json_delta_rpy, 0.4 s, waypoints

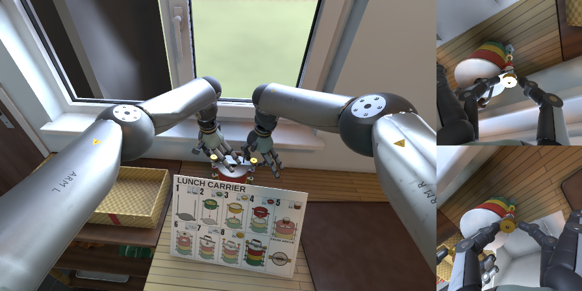R 716 -94 992, 9 6 -99, -51 -85 -10, 32, tips 0 -26 145, 23 101 131, 0 24 147, -23 103 129. L 727 65 994, 12 -8 -99, 55 83 -1, 32, tips 0 26 145, 23 -103 129, 0 -24 147, -23 -103 129. Base. Head 4 41. Camera 142 6 1564, 75 5 -66, 7 -100 0

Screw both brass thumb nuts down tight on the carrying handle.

{"right": {"position": {"x": 0.9, "y": -0.1, "z": 0.3}, "rotation": {"roll": 0.0, "pitch": 0.0, "yaw": 0.5}, "grip": 0.22, "thumb": {"thumb_x": 0.0, "thumb_y": 4.0, "thumb_z": 0.0}, "index": {"index_x": 0.0, "index_y": 2.4, "index_z": -1.6}, "middle": {"middle_x": 0.0, "middle_y": -3.0, "middle_z": 0.0}, "ring": {"ring_x": 0.0, "ring_y": 0.1, "ring_z": -0.1}}, "left": {"position": {"x": 0.2, "y": -1.5, "z": 0.2}, "rotation": {"roll": 0.0, "pitch": 0.1, "yaw": 0.4}, "grip": 0.21, "thumb": {"thumb_x": 0.0, "thumb_y": -5.0, "thumb_z": 0.0}, "index": {"index_x": 0.0, "index_y": -0.1, "index_z": -0.1}, "middle": {"middle_x": 0.0, "middle_y": 4.0, "middle_z": 0.0}, "ring": {"ring_x": 0.0, "ring_y": -0.1, "ring_z": -0.1}}}
